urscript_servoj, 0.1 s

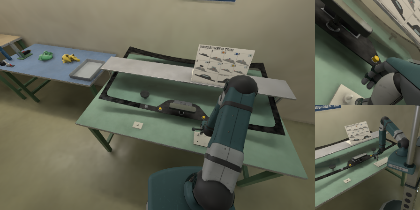R joints 27 56 124 -37 0, 471 -189 879, 0 0 -100, 90 -45 0, 30, tips 15 24 124, 24 69 125, 6 70 125. Torso joints 802. Base. Camera 17 169 1749, 64 -3 -77, -5 -100 0
servoj([0.4651, 0.9837, 2.1619, -0.6481, -0.0044])
rq_move(175)
set_thumb([0.015, 0.024, 0.124])
set_index([0.024, 0.069, 0.125])
set_middle([0.006, 0.070, 0.125])
set_torso([0.802])
set_base([0.000, 0.000, 0.0000])

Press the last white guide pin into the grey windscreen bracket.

servoj([0.4439, 1.0055, 2.1737, -0.6848, 0.0026])
rq_move(174)
